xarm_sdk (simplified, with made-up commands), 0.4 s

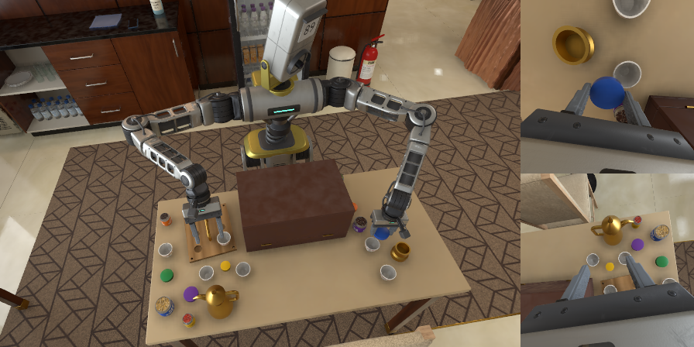R 473 -314 258, 48 4 -88, 9 -100 0, 65. L 473 303 78, 0 0 -100, -17 -99 0, 57. Base. Camera 950 -188 1105, -64 7 -77, 16 99 -5
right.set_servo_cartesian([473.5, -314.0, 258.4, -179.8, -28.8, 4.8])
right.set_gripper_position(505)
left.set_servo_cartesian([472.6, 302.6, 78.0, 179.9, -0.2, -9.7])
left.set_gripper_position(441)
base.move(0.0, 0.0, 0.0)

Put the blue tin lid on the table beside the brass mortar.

right.set_servo_cartesian([473.4, -314.1, 258.4, -179.8, -28.8, 4.8])
left.set_servo_cartesian([435.2, 348.0, 41.1, 180.1, 0.1, -10.1])
left.set_gripper_position(364)
